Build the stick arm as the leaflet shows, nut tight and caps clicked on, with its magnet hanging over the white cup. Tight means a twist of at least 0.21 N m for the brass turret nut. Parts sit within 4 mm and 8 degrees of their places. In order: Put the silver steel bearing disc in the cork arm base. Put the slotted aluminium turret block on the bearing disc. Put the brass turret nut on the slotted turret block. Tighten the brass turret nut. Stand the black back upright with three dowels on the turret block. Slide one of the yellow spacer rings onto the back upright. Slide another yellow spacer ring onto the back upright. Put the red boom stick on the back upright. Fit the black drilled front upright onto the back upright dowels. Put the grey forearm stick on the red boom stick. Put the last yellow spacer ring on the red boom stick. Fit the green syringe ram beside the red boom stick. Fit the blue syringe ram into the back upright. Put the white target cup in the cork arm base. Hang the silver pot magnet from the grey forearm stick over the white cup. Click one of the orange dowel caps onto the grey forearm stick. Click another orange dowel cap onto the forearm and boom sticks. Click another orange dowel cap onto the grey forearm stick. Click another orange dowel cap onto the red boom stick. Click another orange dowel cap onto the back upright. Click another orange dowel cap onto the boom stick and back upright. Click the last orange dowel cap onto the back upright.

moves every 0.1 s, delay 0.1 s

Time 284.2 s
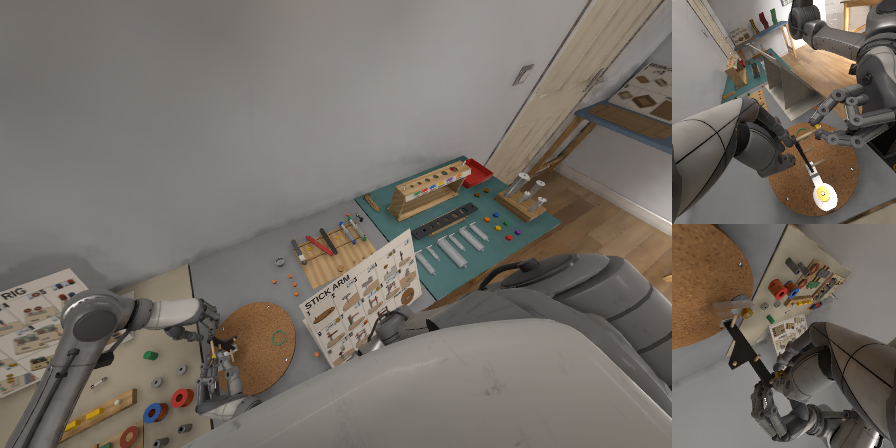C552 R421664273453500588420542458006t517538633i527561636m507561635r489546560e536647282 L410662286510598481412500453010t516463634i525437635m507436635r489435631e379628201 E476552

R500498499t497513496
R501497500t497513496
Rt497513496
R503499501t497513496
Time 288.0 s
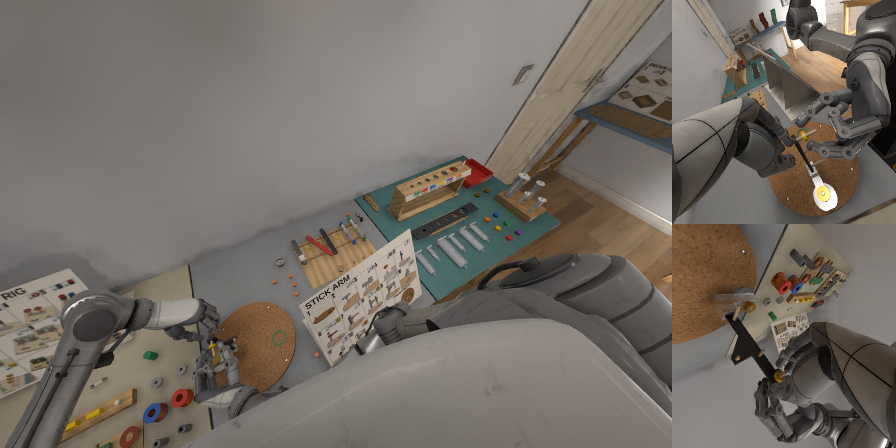C552 R419664277453500588420542458024t515530634i526571635m507571635r489543570e535646285 L410662286510598481412500453011t516463634i524436635m507436635r489435631e379628201 E476552

R505491497r500500501
R504490501e499499504
R502492503
R500496504
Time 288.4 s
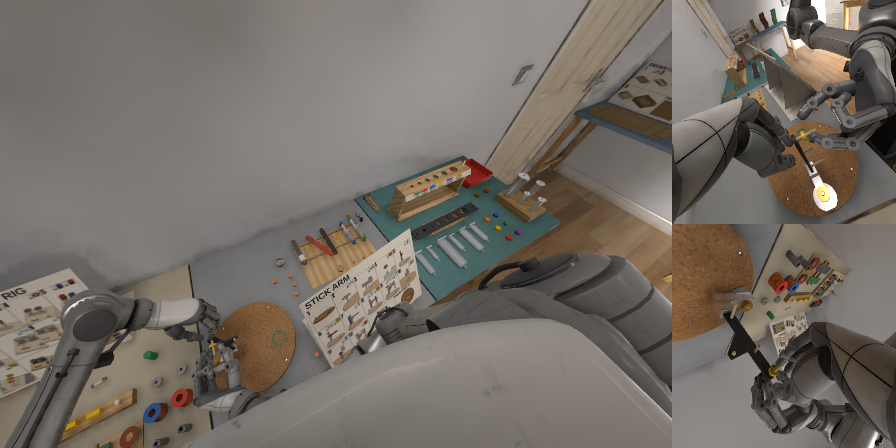C552 R421660276453500588420542458024t515530634i526571635m507571635r489543571e536647285 L410662286510598481412500453011t516463634i524436635m507436635r489435631e379628202 E476552

R498498505
R498499506i500499500
R499499504
R501499502
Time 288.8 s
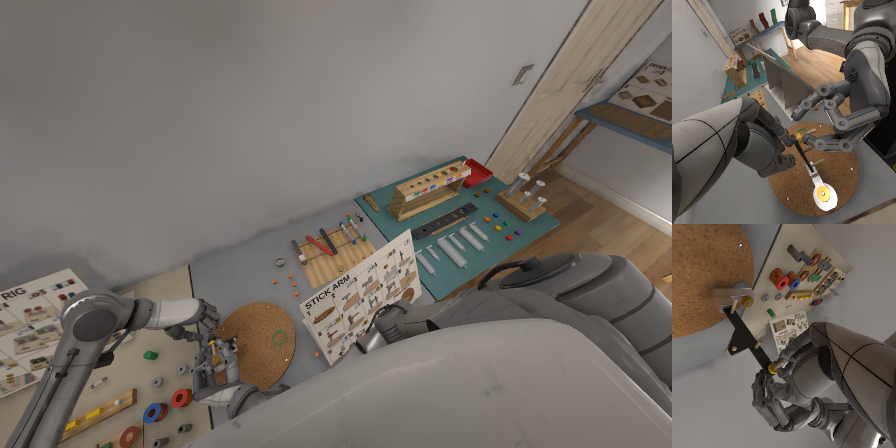C552 R420660278453500588420542458024t515530634i526571635m507571635r489543571e536646286 L410662286510598481412500453011t516463634i524436635m507436635r489435631e379628201 E476552

R504499495
R510499484
R515499474
R517499471i500498499
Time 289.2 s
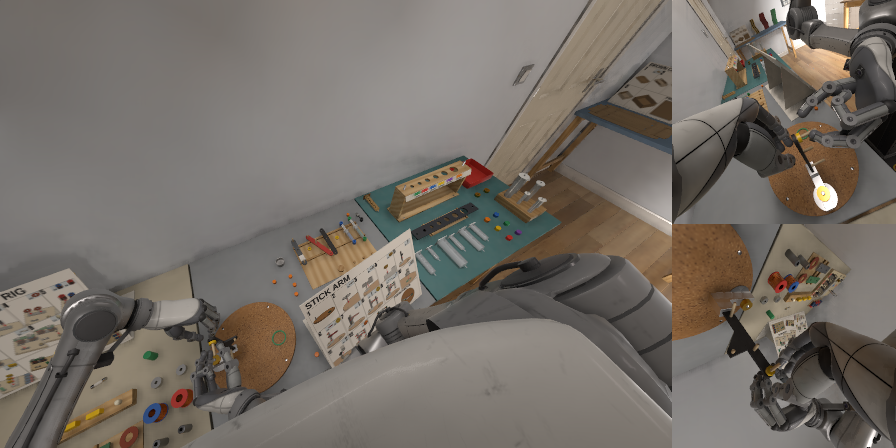C552 R422660274453500588420542458025t515530634i526571636m507571635r489543571e537647284 L411662286510598481412500453011t516463634i524436635m507436635r489435631e379628201 E476552

R514499477
R507500488i500500501
Ri500501500 L501500500
Ri500501500
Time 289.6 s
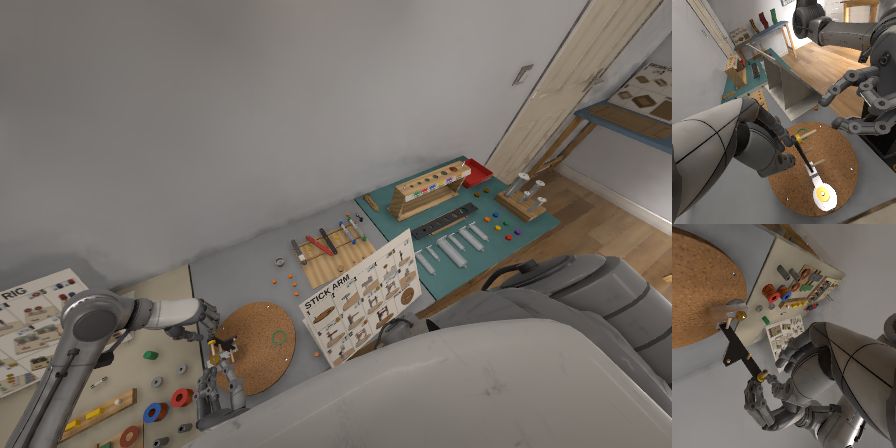C552 R426660267453500588420542458024t515530634i526570636m507571635r489543571e539648279 L410662286510598481412500453011t516463634i524436635m507436635r489435631e379628202 E476552

R501499500
hold
hold
Rt500499501i500501501m500499500
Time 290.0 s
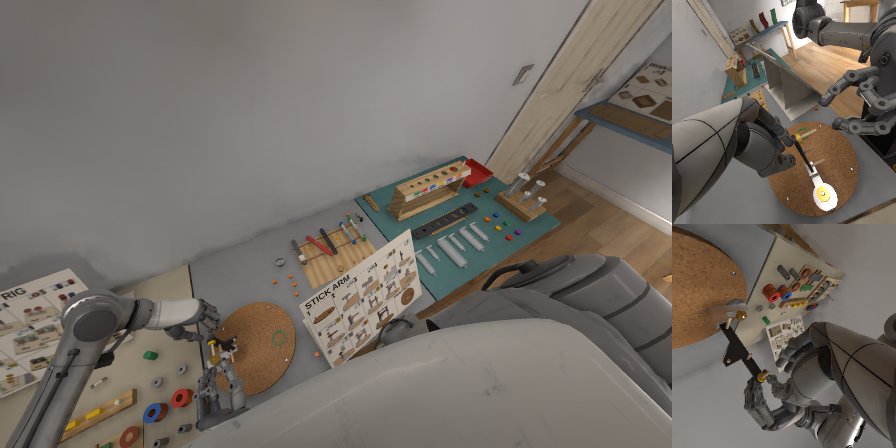C552 R426660266453500588420542458024t515530634i526571635m507571635r489543571e539648279 L410662286510598481412500453011t516463634i524436635m507436635r489435631e379628201 E476552

Rt499492502i499511503m499491494
Rt496478503i497525503m499480478
Rt495467500i494534500m499478460
Rt495469497i495530496m499487456
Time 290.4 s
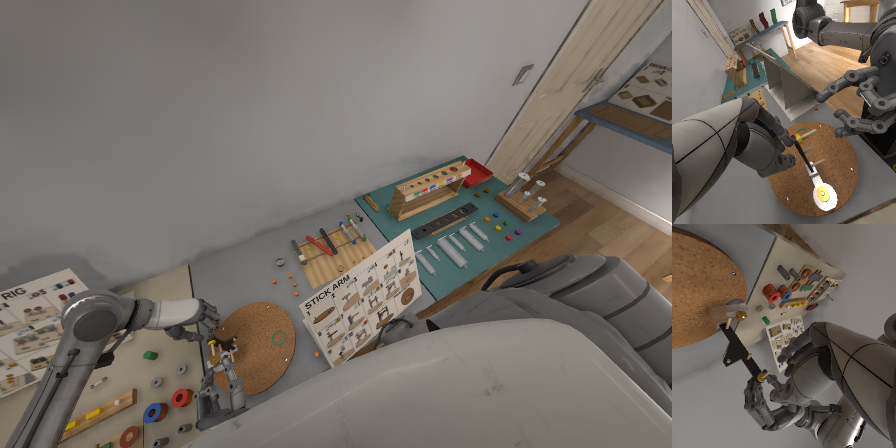C552 R426660266453500588420542458047t512510637i524594639m506552613r489543571e539648279 L410662286510598481412500453011t516463634i524436635m507436635r489435631e379628201 E476552

Rt497480496m500497472
Ri498508498m501499489
Ri496505498m501500494
hold
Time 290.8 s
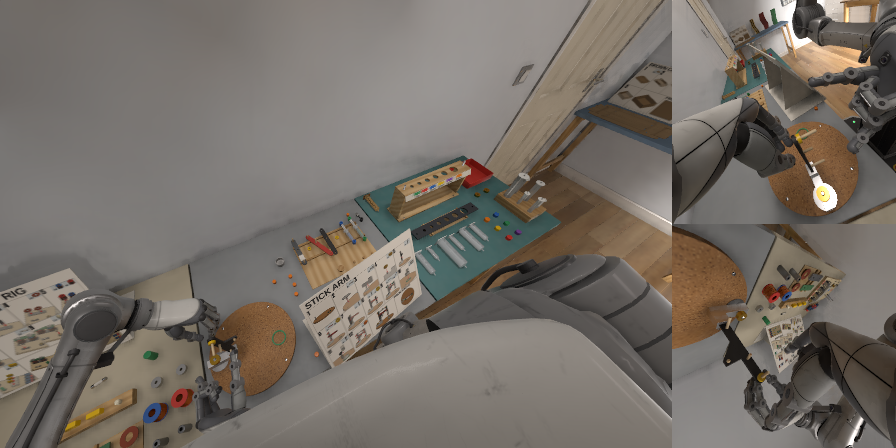C552 R426660267453500588420542458072t509491633i520610635m506547585r489543571e539648279 L410662286510598481412500453011t516463634i524436635m507436635r489435631e379628201 E476552

R505497498498501501500
R513494493494502501500e507501497
R520488498490502502500t501505501i500493501
R523481515486502504500t501509501i500489501
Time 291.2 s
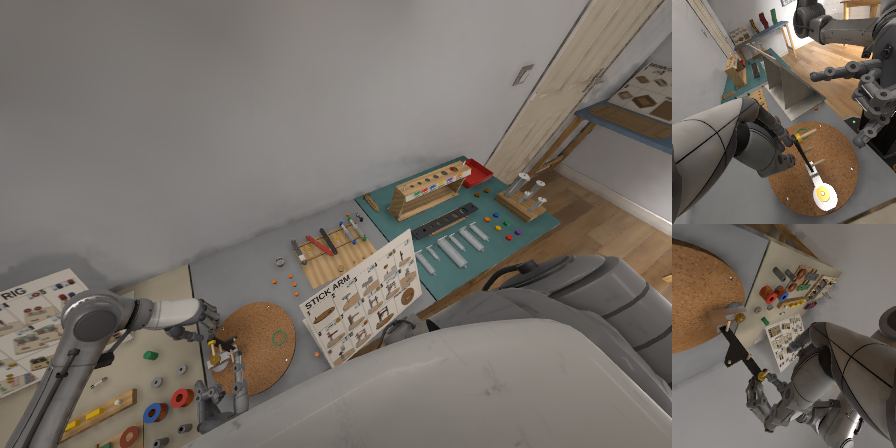C552 R431658265455506589418537456072t509491633i516610635m507547580r489543571e543648278 L411662286510598481412500453011t516463634i524436635m507436635r489435631e379628201 E476552

R523475532483502505500t502511501i500488501
R522474541483501505500t502510500i500489500
R521474545484500505500t502509499i500490496 L501499500
R519474545485500505500t502509496i500489493e527487538
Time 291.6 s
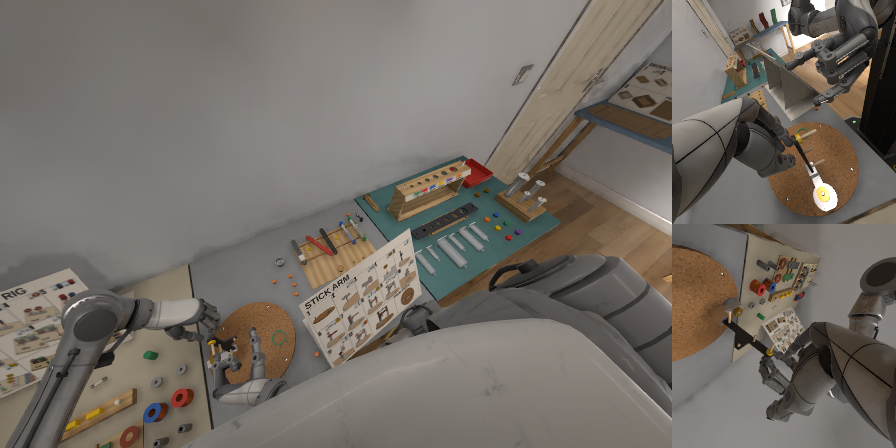C552 R439648281455526585416520449050t511505634i516594635m507547580r489543571e556646289 L410662286510598481412500453011t516463634i524436635m507436635r489435631e379628201 E476552

R519475545486500504500t502510493i500490490e526484539
R520478546486501504500t502510490i500490492e527481537
R521481547486502504500t503510491i501490495e530478535
R521485548486504503500t502510495i501490498
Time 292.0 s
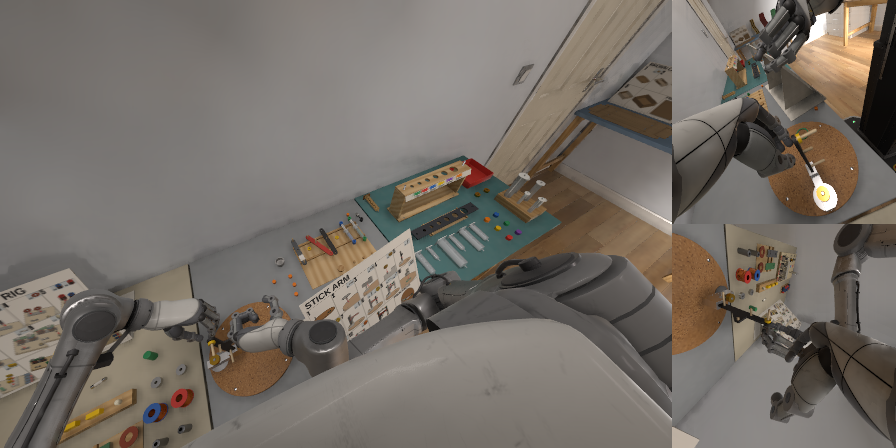C552 R447639301453541578415503447030t514518624i517580624m507547580r489543571e568637306 L410662286510598481412500453011t516463634i524436635m507436635r489435631e379627201 E476552

R522488548485505501500t501508498i501490499
R523492548485506500500i501495500
R524497547486507500500t501504500i501495500
R524501547487508499500t500504500
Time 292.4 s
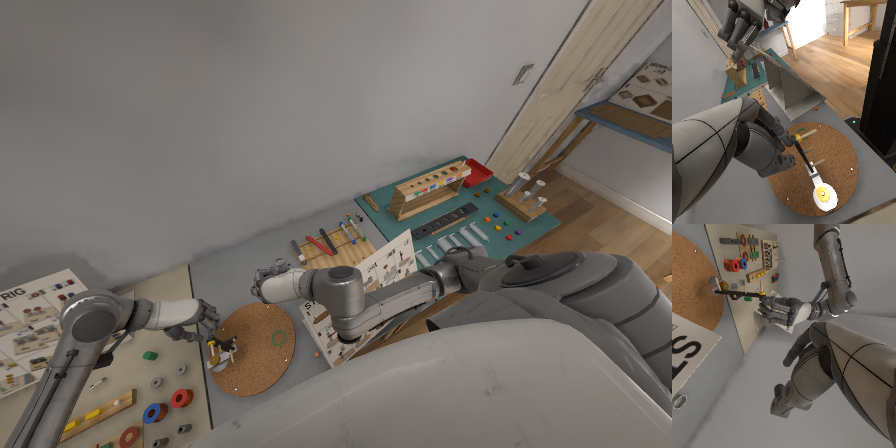C552 R456636319458556571412493454019t515525622i518572624m507547580r489543571e578629315 L410662286510598481412500453011t516463634i524436635m507436635r489435631e379627201 E476552

R524504547487509497500
R525508546487510496500t501505500
R525512545487511495500t500501500i500499500
R524515544487512494500t500504499i500495499m500500499r500500499e515474516
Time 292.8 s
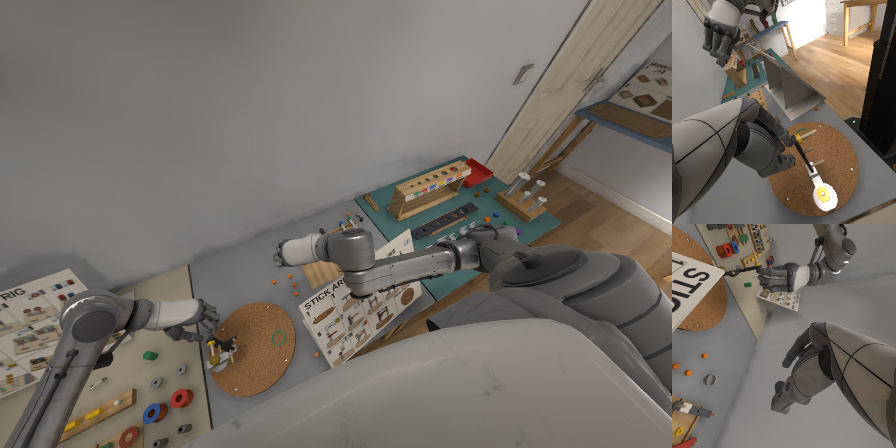C552 R466640339470571563406488468012t516530622i518569624m507547580r489543571e589617322 L410662286510598481412500453011t516463634i524436635m507436635r489435631e379627201 E476552

R524517542488512494500t500502500i499500500m500499500r500501500e511476515
R524519541488512494500t500503499i500498499
R524521541488512493500t500501500i500502500m500500501r500500501
R523522541488512493500
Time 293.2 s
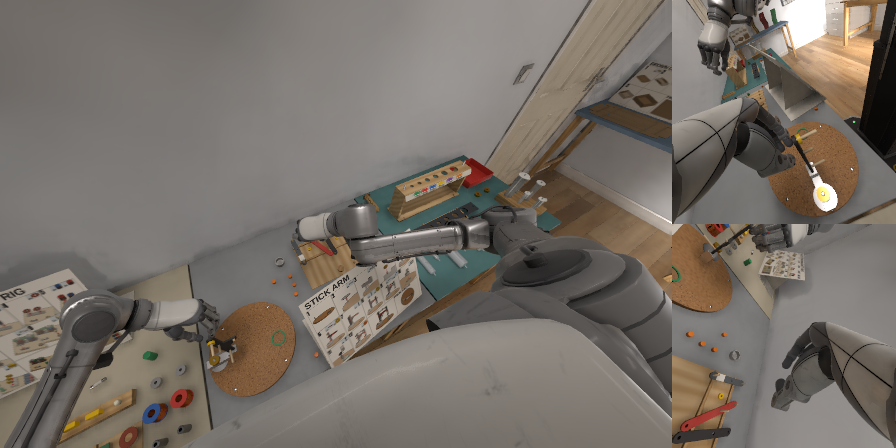C552 R477649357487584552401493487008t517532622i518567623m507547580r489544571e595607328 L410662286510598481412500453011t516463634i524436635m507436635r489435631e379627201 E476552

R522524540488512494500
R522525540488512495500
R521528539488512496500
R520530538488511497500
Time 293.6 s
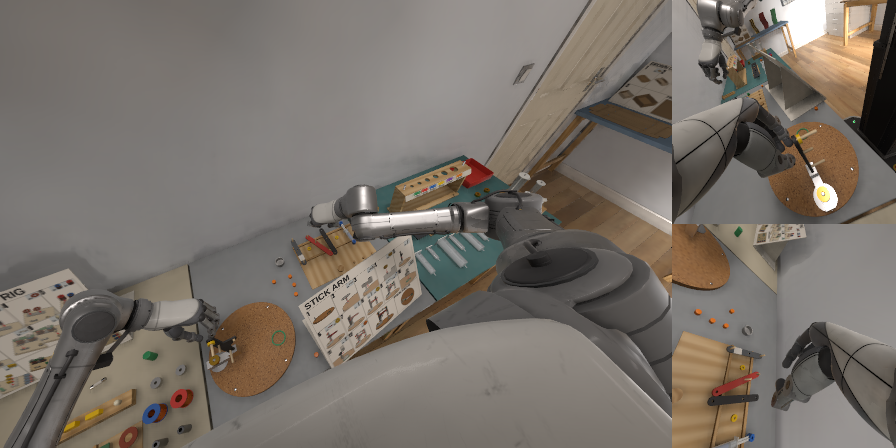C552 R487660374502593537400500505009t517532622i518569623m507547580r489543572e595600333 L410662286510598481412500453011t516463634i524436635m507436635r489435631e379627200 E476552

R518533535488511499500
R515537532489510501500
R512541528490509503500
R509544525491509504500
